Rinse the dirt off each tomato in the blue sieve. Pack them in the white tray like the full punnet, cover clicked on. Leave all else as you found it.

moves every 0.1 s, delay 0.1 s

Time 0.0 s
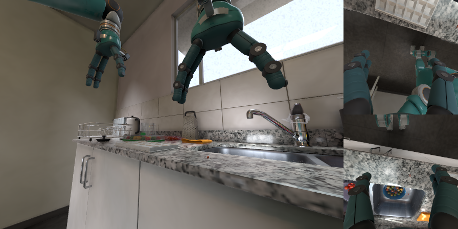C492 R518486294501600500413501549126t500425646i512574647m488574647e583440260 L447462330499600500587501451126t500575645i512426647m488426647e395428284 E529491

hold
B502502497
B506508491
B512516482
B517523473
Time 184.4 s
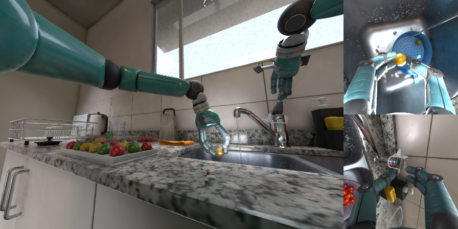C491 R600465353540557572528418549021t500480645i512519647m488519647e611444245 L538511356535593506567479428020t500519646i512483646m488482646e444452336 E529491

L460470494500507507500
L457475494500506507500
L454480494500506507500
L452487493500507507500
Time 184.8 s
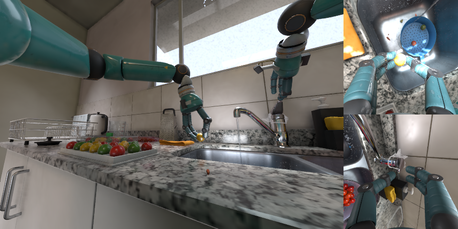C491 R600465353540557572528418549021t500480645i512519647m488519647e611444245 L522500353527596504561485422020t500519646i512483646m488482646e434448333 E529491

L451493493499507506500
L450497493499506506500
L450499493500506507500e466500485
L450499492500507507500e467500483
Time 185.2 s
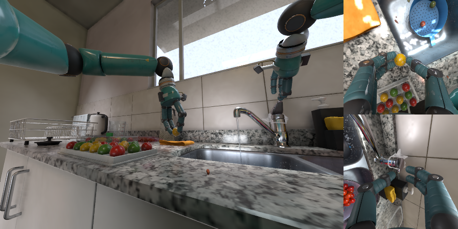C491 R600465353540557572528418549021t500480645i512519647m488519647e611444245 L501496350519598501555490417020t500519646i512483646m488482646e419448328 E529491

L451498492500507507500
L450499492500506507500
L451500493500506506500
L452503493500506506500
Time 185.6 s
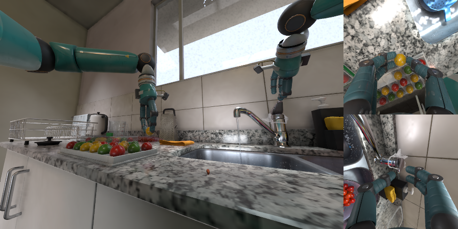C491 R600465353540557572528418549021t500480645i512519647m488519647e611444245 L479496347510600501547496412020t500519646i512483646m488482646e405449320 E529491

L455506493500506506500
L465509495500505505500
L477509497500503504500
L489506498
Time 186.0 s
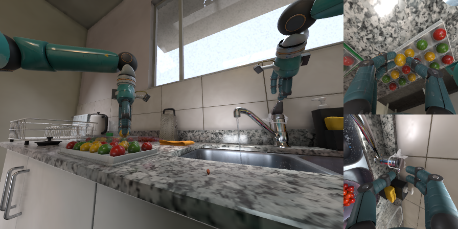C491 R600465353540557572528418549021t500480645i512519647m488519647e612444245 L460498344502600500540500408020t500519646i512483646m488482646e393453312 E529491

hold
L500500500
hold
hold
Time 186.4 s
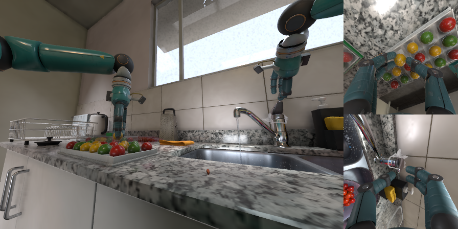C491 R600465353540557572528418549021t500480645i512519647m488519647e611444245 L457500343500600500539500408020t500519646i512483646m488482646e392453310 E529491

L500505500
L499511500
L499513500499501500500
L499512500t500495498i500503499m500504499
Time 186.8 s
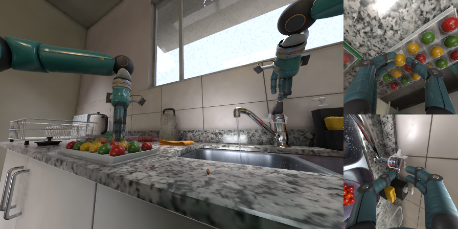C491 R600465353540557572528418549021t500480645i512519647m488519647e611444245 L457503344500600500539500408020t500519646i512483646m488482646e391454310 E529491

L500509500500500500500t500498500i500501500m500501500
L500505500t500501500i500499500m500499500
Lt500502500i500498500m500498500
Lt500503500i500496500m500497500
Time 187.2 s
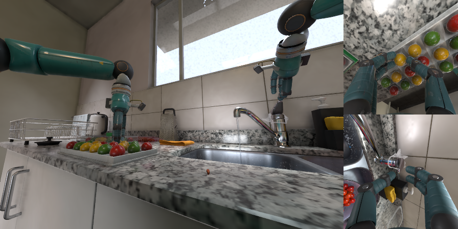C491 R600465353540557572528418549021t500480645i512519647m488519647e611444245 L457506344500600500538500408022t500520646i512482647m488481647e391454310 E529491

Lt500504500i500496500m500496500
hold
Li500498500
L500498500i500498500
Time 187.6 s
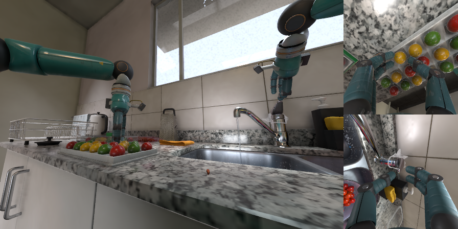C491 R600465353540557572528418549021t500480645i512519647m488519647e611444245 L457506344500600500538500408029t500524646i512478647m488478647e391454310 E529491

L500488501
L503478501
L519478500501500499500
L538485499502500498500
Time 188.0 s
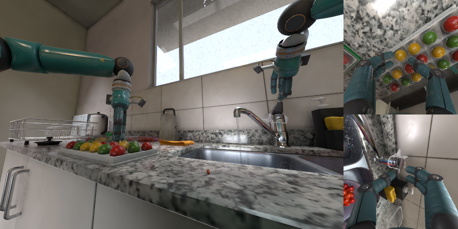C491 R600465353540557572528418549021t500480645i512519647m488519647e611444245 L457501344500600500538500408031t500525646i512477647m488477647e392453311 E529491

L550492500502500497500e531487523
L554497499502501496500
L555499499503501496500
L555500499503500496500
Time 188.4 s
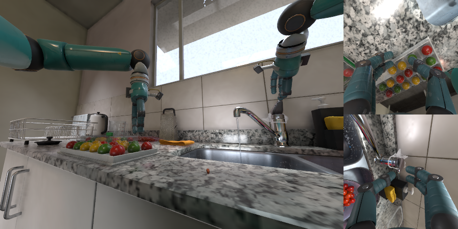C491 R600465353540557572528418549021t500480645i512519647m488519647e611444246 L477497344504600503538501407031t500525646i512476647m488477647e404448320 E529491

L555500499503500497500
L555501500503500497500
L555504500503501496500e542494514
L554508499503501496500e542495511
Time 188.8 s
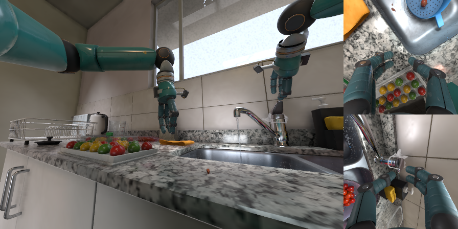C491 R600465353540557572528418549021t500480645i512519647m488519647e611444246 L501497344508599507538503407031t500525646i512476647m488477647e423445329 E529491

L552514499503500496500e542500510
L551520499503500496500e540505509
L548526500503501496500e539507507
L546530500503501496500
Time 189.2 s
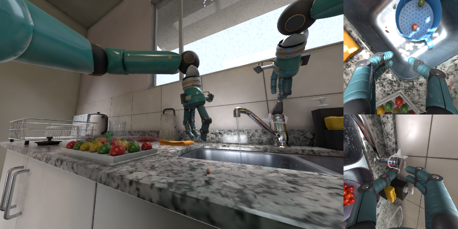C491 R600465353540557572528418549021t500480645i512519647m488519647e611444246 L524502343514598511537505407031t500525646i512476647m488477647e441445333 E529491

L544532499503500496500
L544533499503500496500
L544534499503501496500
L543533500503501496500
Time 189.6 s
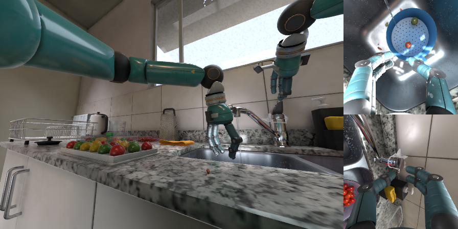C491 R600465353540557572528418549021t500480645i512519647m488519647e611444246 L546517343519597515537507407031t500525646i512476647m488477647e463453335 E529491

L543532500503500496500
L541531499503500496500
L533525499502501496500
L524518500502501497500e521509494
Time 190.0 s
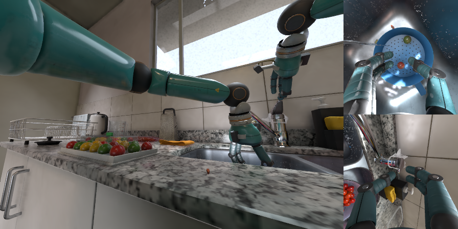C491 R600465353540557572528418549021t500480645i512519647m488519647e611444246 L562530343523595518537509407031t500525646i512476647m488477647e475460334 E529491

L513509500e512504496
Le503502499
hold
hold
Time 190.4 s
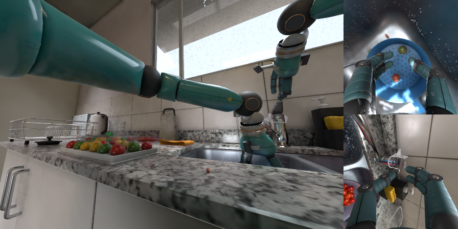C491 R600465353540557572528418549021t500480645i512519647m488519647e611444246 L569534343526595520536510407031t500525646i512476647m488477647e481463332 E529491

hold
hold
L506506503
L513513505
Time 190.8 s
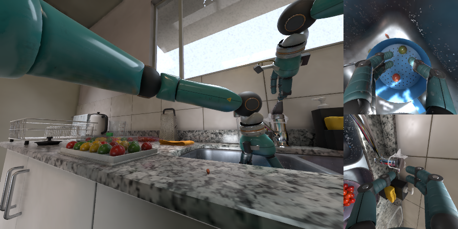C491 R600465353540557572528418549021t500480645i512519647m488519647e611444245 L569535343526595520536509407031t500525646i512476647m488477647e481463332 E529491

L513520504
L510522503
L505521502
L501516500
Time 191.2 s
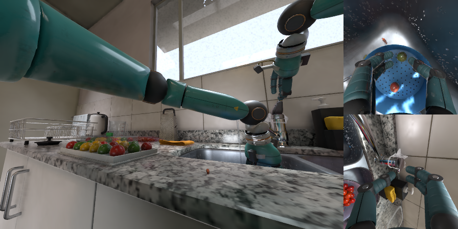C491 R600465353540557572528418549021t500480645i512519647m488519647e611444245 L573542345526595520536509407031t500525646i512476647m488477647e486469330 E529491

L500513500
L500512500t500495500i500504500m500505500
L500509500t500494500i500505500
L500505500m500506500
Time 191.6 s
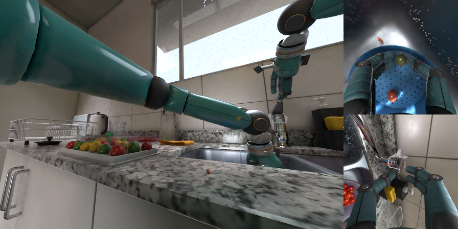C491 R600465353540557572528418549021t500480645i512519647m488519647e611444245 L574549345526595520536509407028t500523646i512478647m488478647e488473330 E529491

Lt500498499i500501500m500501499
Lt500496498i500501499m500503498
Lt500494497i500503499m500504498
Lm500505499
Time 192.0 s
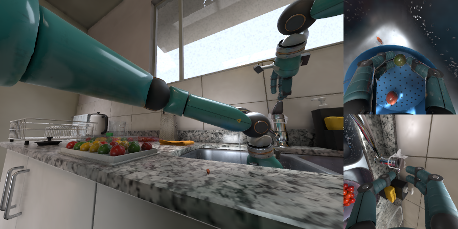C491 R600465353540557572528418549021t500480645i512519647m488519647e611444246 L574550345526595520536509407023t500520645i512480646m488480646e488473330 E529491

hold
Lt500496499
Lt500497500
L500498500
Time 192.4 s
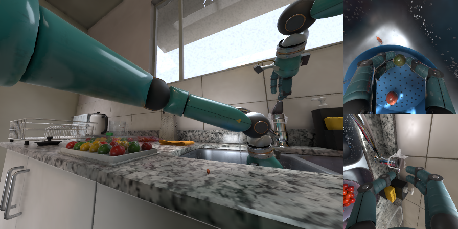C491 R600465353540557572528418549021t500480645i512519647m488519647e611444245 L574550345526595520536509407021t500519645i512481646m488480647e488473330 E529491

L500489500502501500500
L499479501505502500500
L494471507508503500500
L487469515510504500500
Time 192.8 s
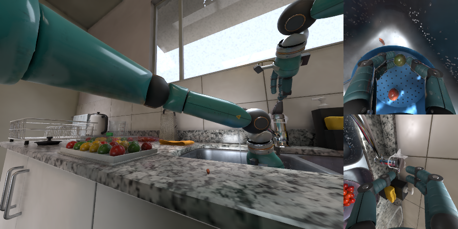C491 R600465353540557572528418549021t500480645i512519647m488519647e611444245 L574545345526594523535513407022t500520646i512481646m488481647e487470330 E529491

L480476524510504500500e479477506
L476487528509504501500e478485507
L480494524507503501500t500495498
L486497516504502500500
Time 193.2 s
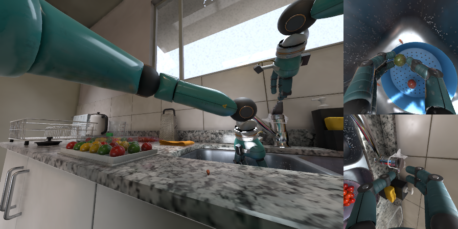C491 R600465353540557572528418549021t500480645i512519647m488519647e611444245 L566535355528590534530526408021t500520646i512481646m488481647e479462333 E529491

L494497508502501500500
hold
hold
hold
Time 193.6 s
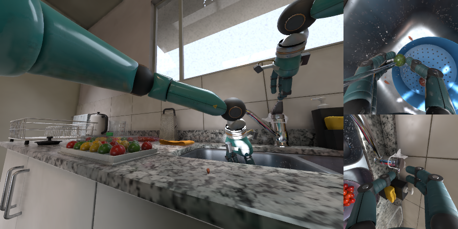C491 R600465353540557572528418549021t500480645i512519647m488519647e612444245 L563534359528588537528530409021t500519645i512481646m488480647e475461334 E529491

hold
hold
L491491499
L481482498
